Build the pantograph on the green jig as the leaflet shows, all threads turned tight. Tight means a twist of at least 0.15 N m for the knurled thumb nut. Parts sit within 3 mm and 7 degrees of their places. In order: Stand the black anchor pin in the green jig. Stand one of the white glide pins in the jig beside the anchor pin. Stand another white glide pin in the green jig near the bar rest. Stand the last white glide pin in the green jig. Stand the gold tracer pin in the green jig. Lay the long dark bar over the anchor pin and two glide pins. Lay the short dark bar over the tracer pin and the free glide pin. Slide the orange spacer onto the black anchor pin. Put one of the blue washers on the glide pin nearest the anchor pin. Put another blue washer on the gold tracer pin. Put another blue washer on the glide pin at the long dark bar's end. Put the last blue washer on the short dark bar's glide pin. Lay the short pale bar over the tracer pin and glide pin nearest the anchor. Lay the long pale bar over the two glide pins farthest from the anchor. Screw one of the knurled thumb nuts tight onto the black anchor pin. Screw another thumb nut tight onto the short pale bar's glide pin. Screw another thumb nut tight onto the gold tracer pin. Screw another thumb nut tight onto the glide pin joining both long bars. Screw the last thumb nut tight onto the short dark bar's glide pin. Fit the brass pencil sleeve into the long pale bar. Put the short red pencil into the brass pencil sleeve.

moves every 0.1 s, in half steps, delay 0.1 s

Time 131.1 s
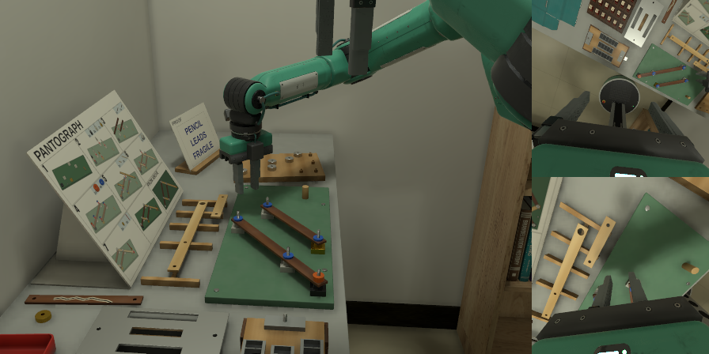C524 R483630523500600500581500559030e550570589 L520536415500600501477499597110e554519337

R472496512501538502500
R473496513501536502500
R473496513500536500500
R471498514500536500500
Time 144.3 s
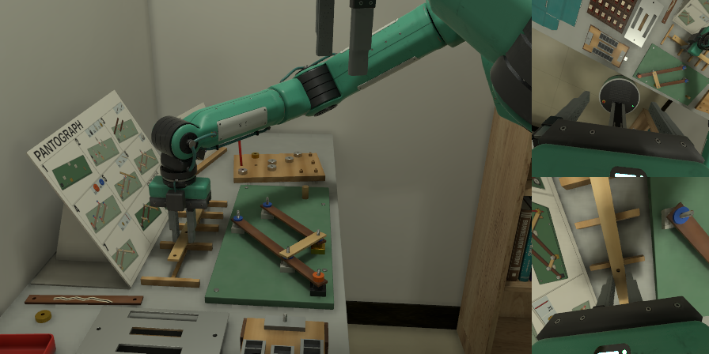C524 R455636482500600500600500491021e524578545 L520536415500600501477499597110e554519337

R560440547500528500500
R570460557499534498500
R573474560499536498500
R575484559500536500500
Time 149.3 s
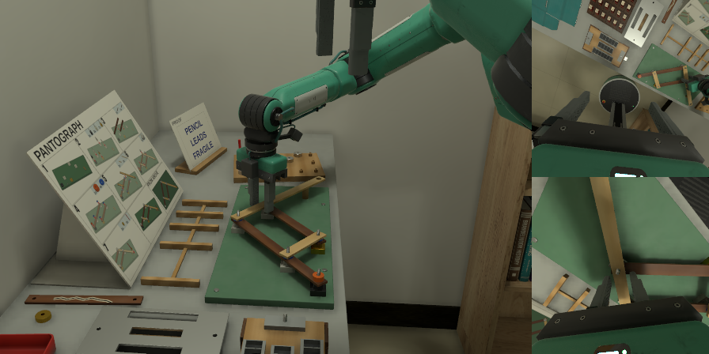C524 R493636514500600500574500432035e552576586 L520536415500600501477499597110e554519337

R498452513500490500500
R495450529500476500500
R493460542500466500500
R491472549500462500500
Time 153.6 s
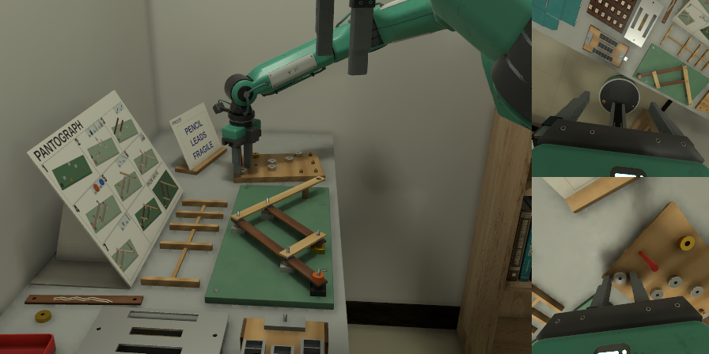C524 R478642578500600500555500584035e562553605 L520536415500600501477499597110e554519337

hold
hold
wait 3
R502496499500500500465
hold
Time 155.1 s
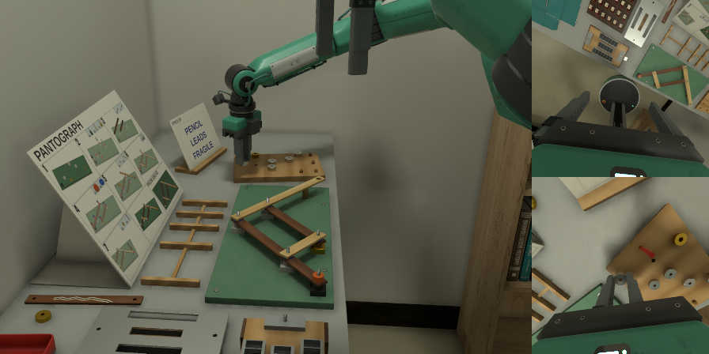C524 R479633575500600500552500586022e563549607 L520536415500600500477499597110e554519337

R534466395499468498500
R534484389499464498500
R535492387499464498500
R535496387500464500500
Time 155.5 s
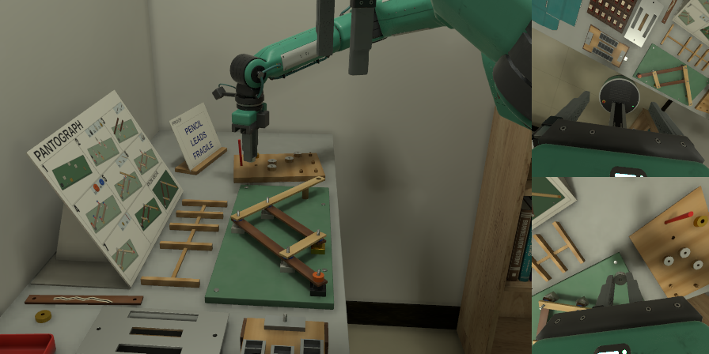C524 R485624555500600500531500595022e562549606 L520536415500600501477499597110e554519337

R536496388500464500500
R537496386500464500500
R535494387500464500500
R535496387499464498500
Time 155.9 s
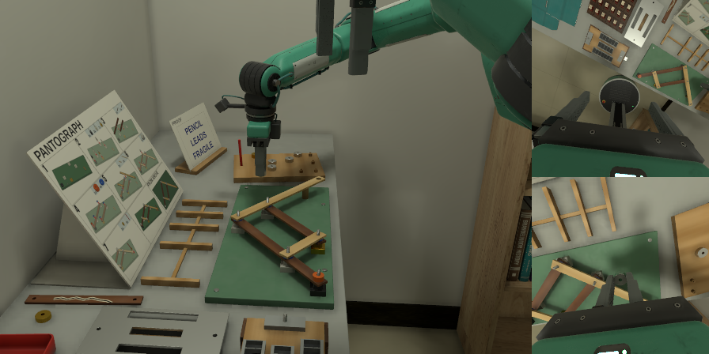C524 R494624528499600500502500600022e554559598 L520536415500600500477499597110e554519337

R536496388499464498500
R537496386500464500500
R536494388498464501500
R536494388499464498500
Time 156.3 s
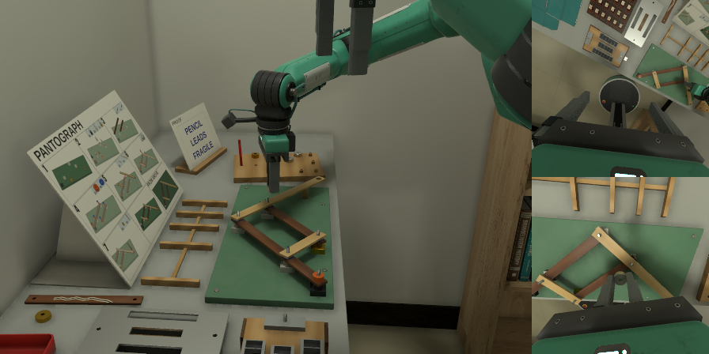C524 R500623508500600501478499598022e547566589 L520536415500600500477499597110e554519337

R536494388499464498500
R535496387500464500500
R535496387498466501500
R537496386500466500500
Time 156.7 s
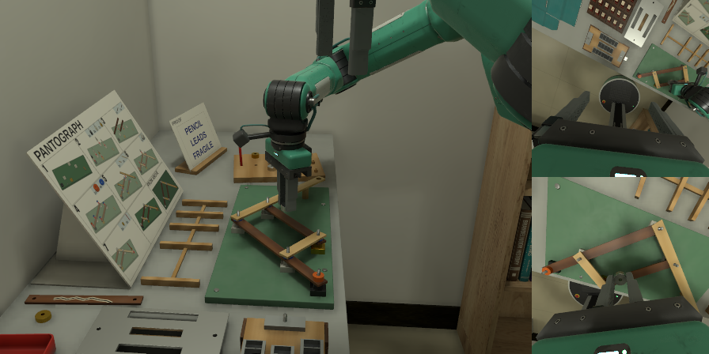C524 R509622482500600500451500587022e535576569 L520536415500600500477499597110e554519337

R536496388500464500500
R536496388500464500500
R536500395500466500500
R532506407498470501500
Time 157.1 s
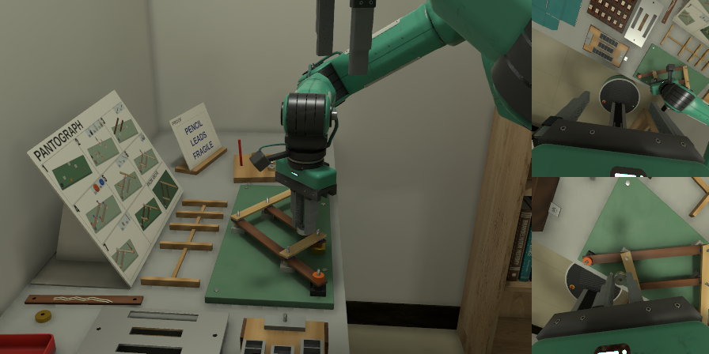C524 R515622462500600501433499574022e528579553 L520536415500600501477499597110e554519337

R522514429498476501500
R514522459498486501500
R508524485
R504516499
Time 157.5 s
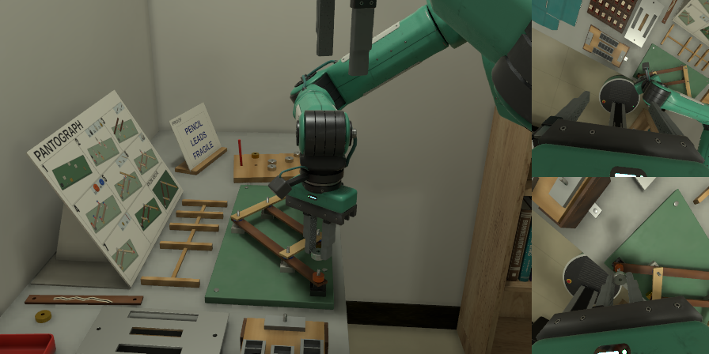C524 R520625446499600500421499561022e525581539 L520536415500600501477499597110e554519337

R503506501500500500500
hold
hold
hold
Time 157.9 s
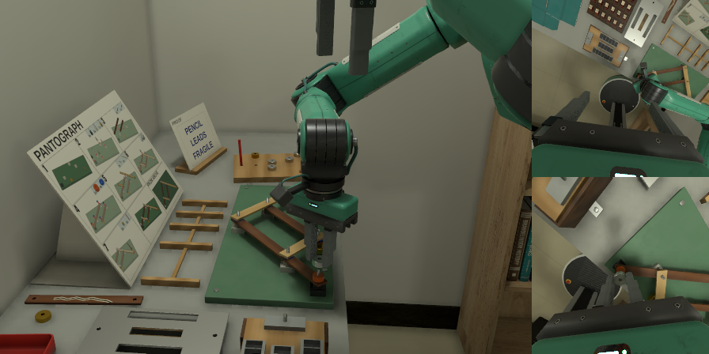C524 R520627446500600500421500561022e525582539 L520536415500600501477499597110e554519337

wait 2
R501500502
R501504502500498500500
R501508504
R501508504
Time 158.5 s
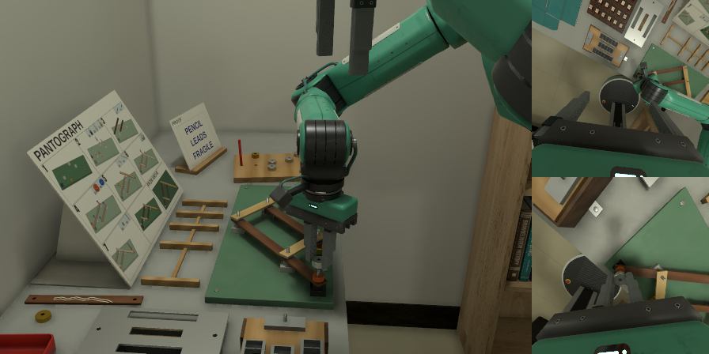C524 R520628446500600500420500560022e525582539 L520536415500600501477499597110e554519337

R503508501
R502508499
R502508499
R503508501
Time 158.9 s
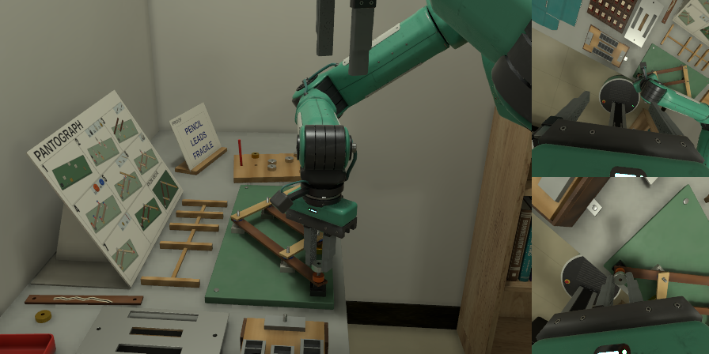C524 R520630446500600500420500560022e526582539 L520536415500600501477499597110e554519337

R503510501
R501508502
R501506502
hold
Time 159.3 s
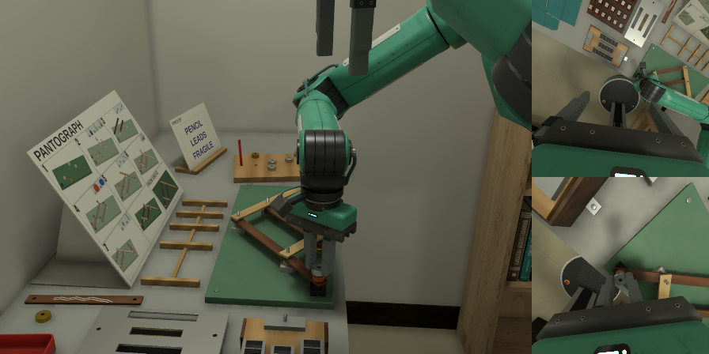C524 R520632446500600500420500560022e526583540 L520536415500600501477499597110e554519337

R503498501
hold
hold
hold
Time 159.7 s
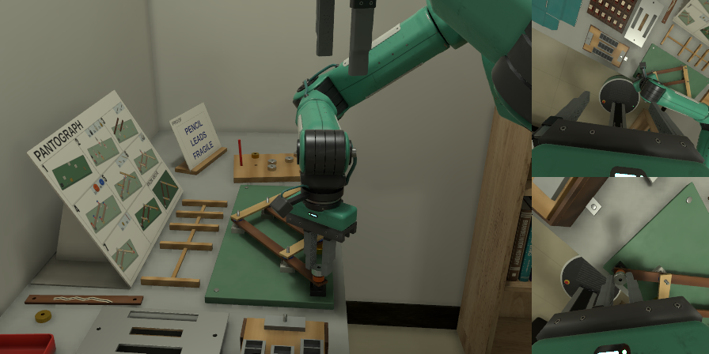C524 R520632446500600500420500560022e526583540 L520536415500600501477499597110e554519337

hold
R502498499500518500504
R502498499500554500500
R503498501500582500500
R503500501500594500500
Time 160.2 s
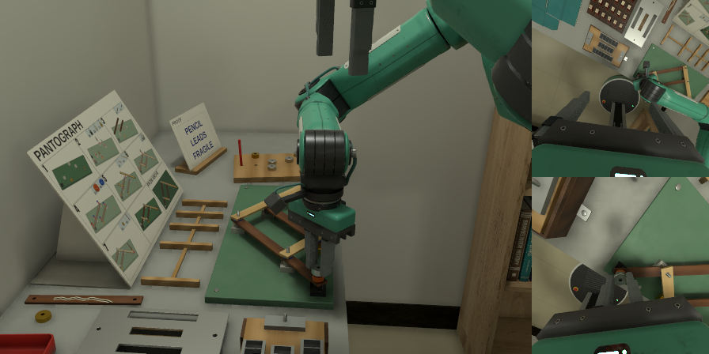C524 R520632446500600500437500578022e527584539 L520536415500600501477499597110e554519337

R503500501500596500500
R503500501500596500500
R503500501500596500500
R503500501501596502500
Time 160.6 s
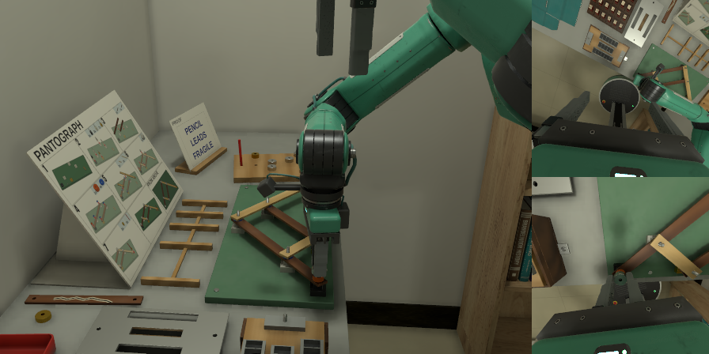C524 R520632446500600500502500600022e532591538 L520536415500600501477499597110e554519337

R503500501501596502500
R503500501500596500500
R503500501500596500500
R503500501500596500500
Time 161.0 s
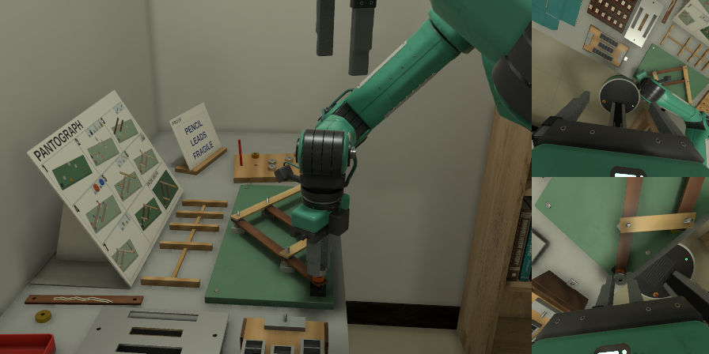C524 R520632446500600500565500576022e538597536 L520536415500600501477499597110e554519337

R503500501501596502500
R503500501501594502500
R503500501500594500500
R503500501500596500500
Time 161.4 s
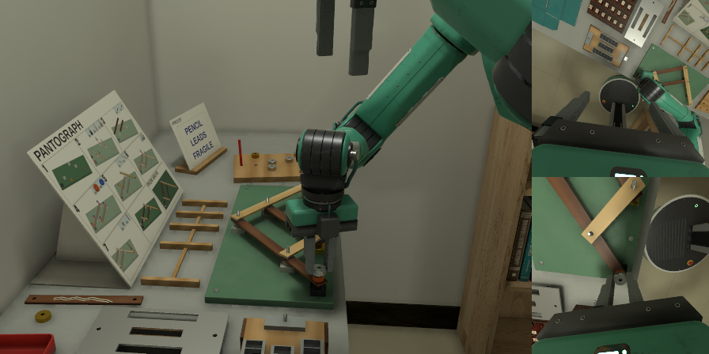C524 R520632446500600500599500517022e546604533 L520536415500600501477499597110e554519337

R503500501500596500500
R503500501501596502500
R503500501501596502500
R503500501501594502500
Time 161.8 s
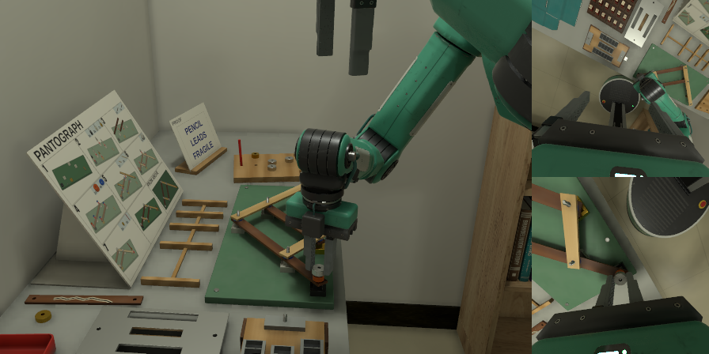C524 R520631446500600500586500449022e554610527 L520536415500600501477499597110e554519337

R502502499500596500500
R503502501500596500500
R503500501501596502500
R503502501501596502500
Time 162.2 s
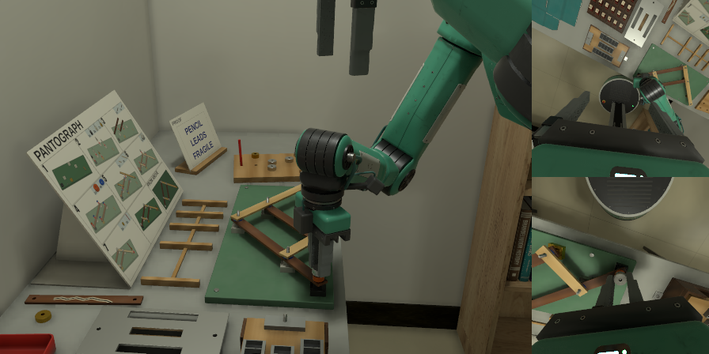C524 R520631446500600500534500406022e562615521 L521536415500600501477499597110e554519337

R501502502500596500500
R503502501500596500500
R503502501501596502500
R503502501503594501500
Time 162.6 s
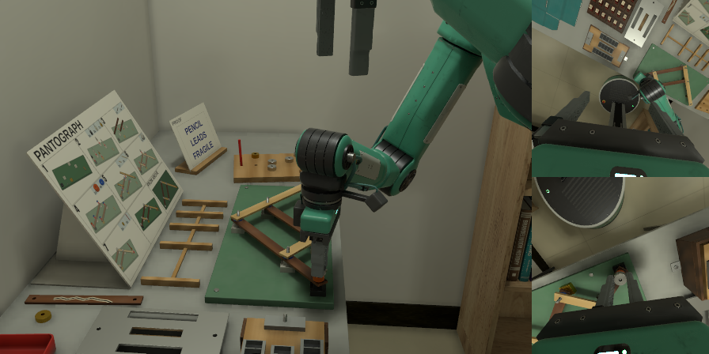C524 R520632446500600499466499406022e563615521 L520536415500600501477499597110e554519337

R503500501500596500500
R501500502500596500500
R503500501500596500500
R503502501500594500500
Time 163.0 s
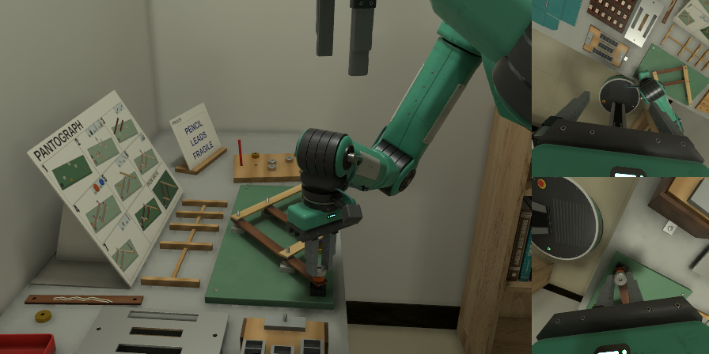C524 R520632446500600500413499450022e563615521 L520536415500600501477499597110e554519337

R503502501500594500500
R503500501500594500500
R503500501500564500500
R503500501502526499500
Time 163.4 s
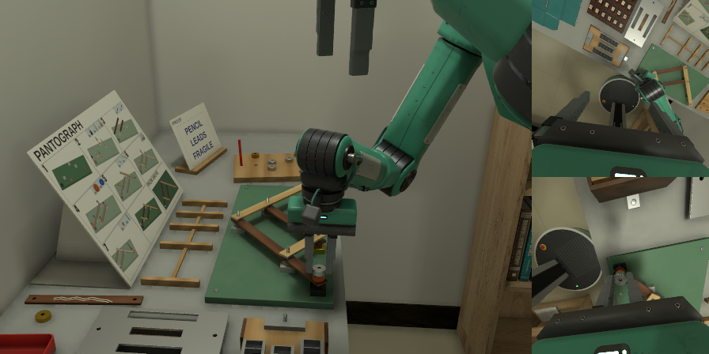C524 R520632446499600500401499514022e563615521 L520536415500600501477499597110e554519337

hold
hold
R503500501500498500510
R503500501500468500508
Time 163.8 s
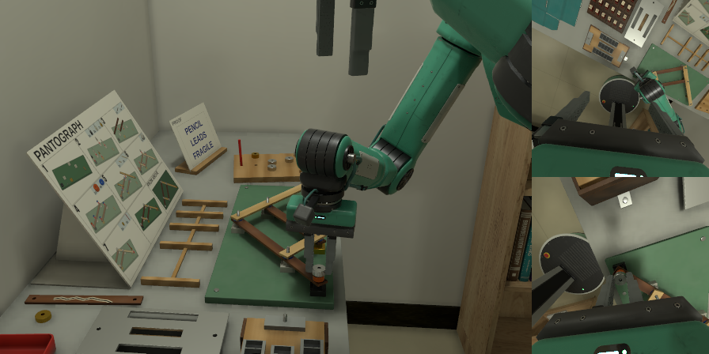C524 R520632446500600500402500519030e562614522 L520536415500600501477499597110e554519337

R503500501499428498500
R499498503499406498500
R501498502499402498500
R502498499498402501500
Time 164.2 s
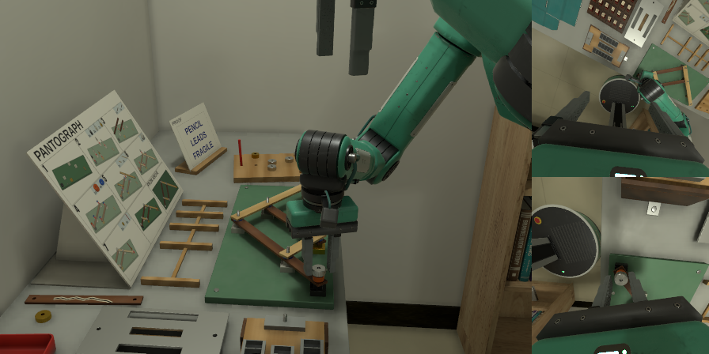C524 R520632446500600501405500470030e555610527 L520536415500600501477499597110e554519337

R502498499498400501500
R501498502499400498500
R501498502499402498500
R501498502500402500500
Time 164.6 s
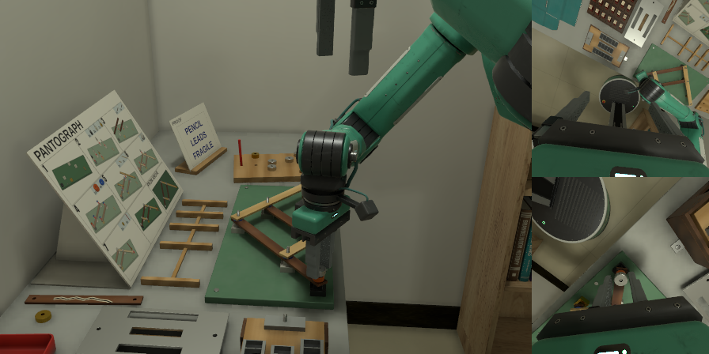C524 R520632446500600500449500414030e544602533 L520536415500600501477499597110e554519337

R503498501500402500500
R503498501499402498500
R502498499499402498500
R500498500500402500500
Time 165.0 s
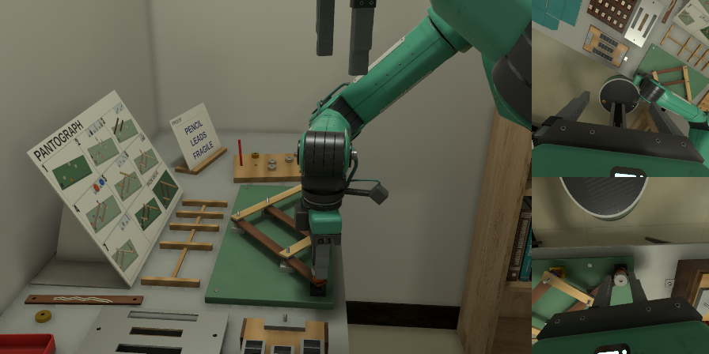C524 R520632447500600500518500402030e535594537 L520536415500600501477499597110e554519337

R502498499500402500500
R503498501499402498500
R501498502499400498500
R500498500500400500500
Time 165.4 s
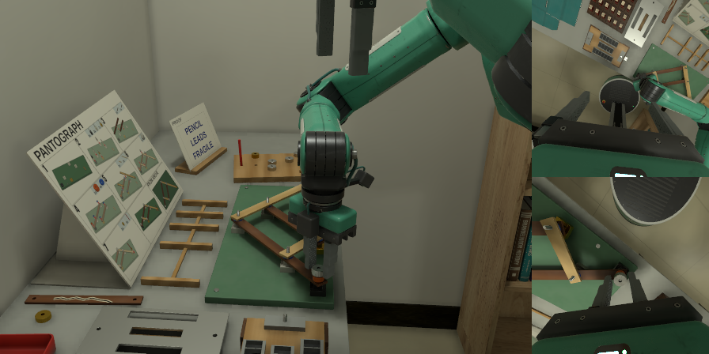C524 R520632447500600500578500437030e528585539 L520536415500600501477499597110e554519337

R502498499500402500500
R502498499499402498500
R501496502499402498500
R503498501500402500500
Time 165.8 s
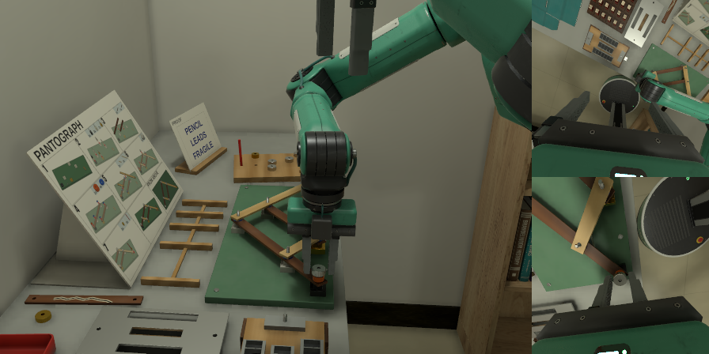C524 R520632446500600500600500504030e522577540 L520536415500600501477499597110e554519337

R502498499500400500500
R502498499500402500500
R500496500499402498500
R502498499499400498500
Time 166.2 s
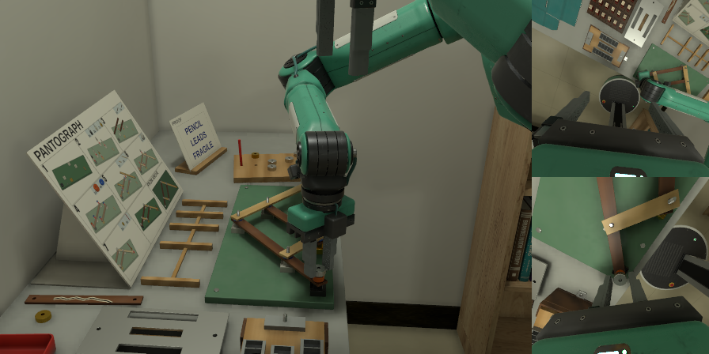C524 R520632447500600500567500574030e517568540 L520536415500600501477499597110e554519337

R502498499500400500500
R503498501500402500500
R503498501500402500500
R503498501500412500500
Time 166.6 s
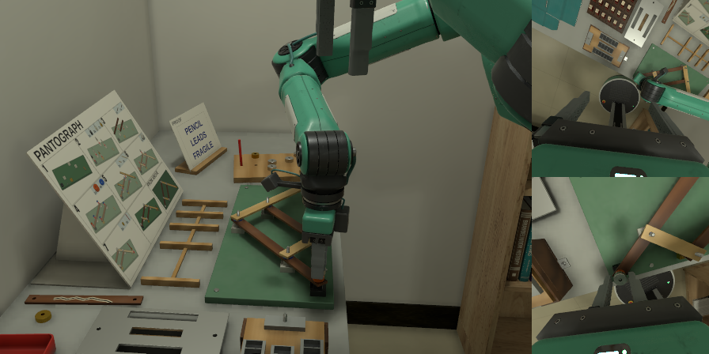C524 R520632447500600500510500599030e514563539 L520536415500600501477499597110e554519337

R502498499500448500500
R502498499500482500500
hold
hold
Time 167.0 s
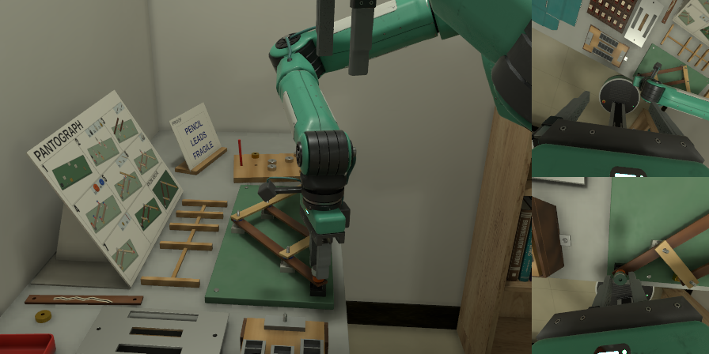C524 R520632447500600500478500597030e513560538 L520536415500600501477499597110e554519337

R501498502500514500486
R501498502500548500500
R503500501500582500500
R503500501500596500500
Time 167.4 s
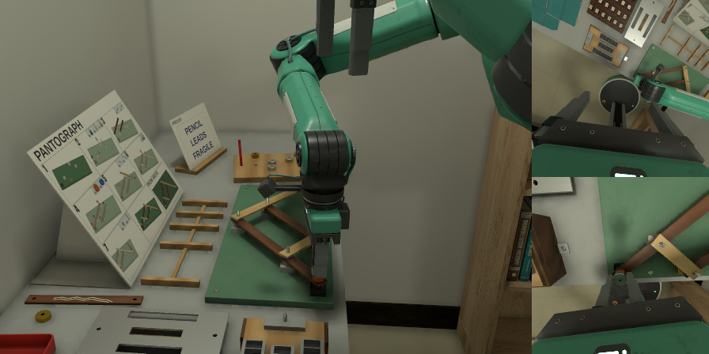C524 R520632446500600500509500600023e514562539 L520536415500600501477499597110e554519337

R503500501500600500492
R503500501500600500500
R503500501500600500500
R503500501500598500500
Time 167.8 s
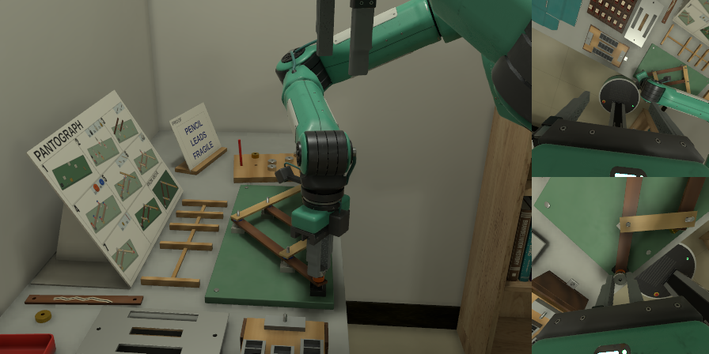C524 R520632446500600500566500575023e516567540 L520536415500600501477499597110e554519337

R503500501500598500500
R503500503500600500500
R503500503500600500500
R503500501502598499500
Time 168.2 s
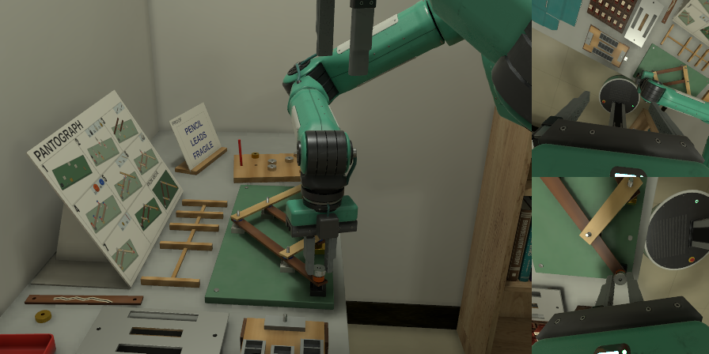C524 R520632446499600499600501504023e522576541 L520536415500600501477499597110e554519337

R503502501502598499500
R503502501500598500500
R503502501500600500500
R503502501500600500500
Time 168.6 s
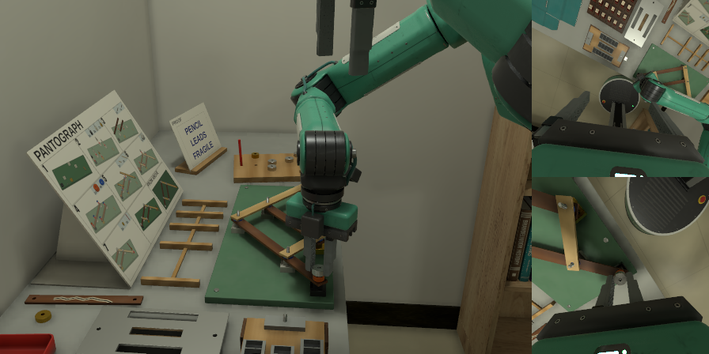C524 R520632446500600500578500438022e526583540 L520536415500600501477499597110e554519337

R503502501501600502500
R503502501501600502500
R503502501500600500500
R503502503500598500500
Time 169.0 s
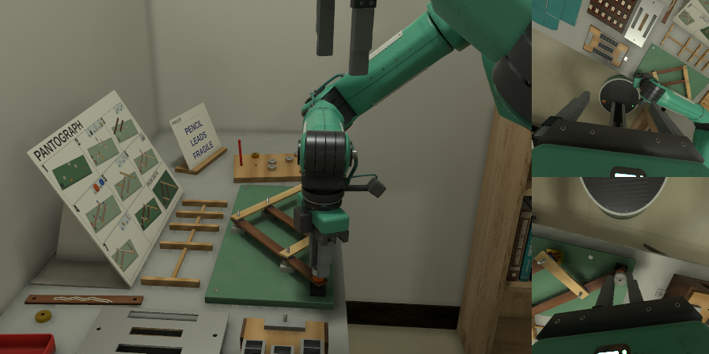C524 R520632446500600500518500402022e533591539 L520536415500600501477499597110e554519337

R503502503502598499500
R503502503502598499500
R503502503502600499500
R505502503502598499500
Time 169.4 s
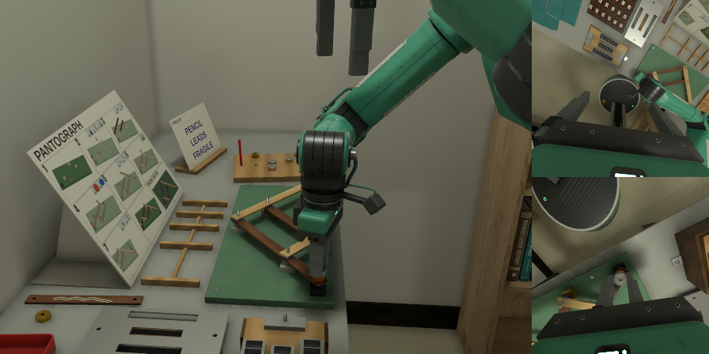C524 R520632446500600499457499410022e538597537 L520536415500600501477499597110e554519337

R504502501502598499500
R504502501500598500500
R504502501500598500500
R504504501500598500500
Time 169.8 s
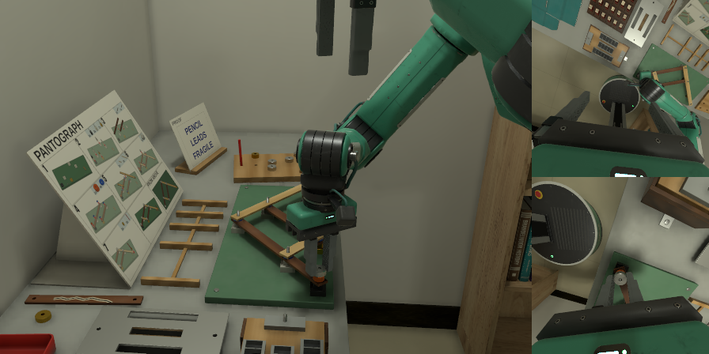C524 R520632446499600500405499469023e549606531 L520536415500600501477499597110e554519337

R504504501500598500500
R504504501500576500500
hold
R503504501501508497500
